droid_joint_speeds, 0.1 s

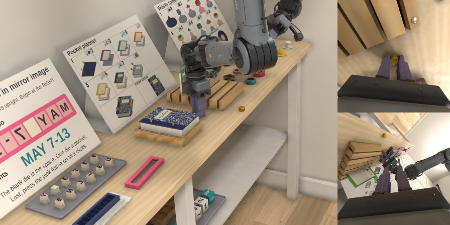R joints 8 80 -91 115 9 29 49, 143 -203 171, 18 90 -41, -77 39 50, 20. L joints -11 4 -40 90 21 -79 75, 277 39 13, 0 -1 -100, -82 57 0, 20. Torso joints 691. Base. Camera -454 1442 770, 47 -77 -43, -87 -48 -9

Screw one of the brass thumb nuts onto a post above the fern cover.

[0.00, -0.01, 0.00, 0.00, 0.00, 0.00, 0.00, 0.79, 0.01, 0.08, -0.08, 0.20, 0.06, -0.17, 0.02, 0.99, 0.001, 0.000, 0.000, 0.00]
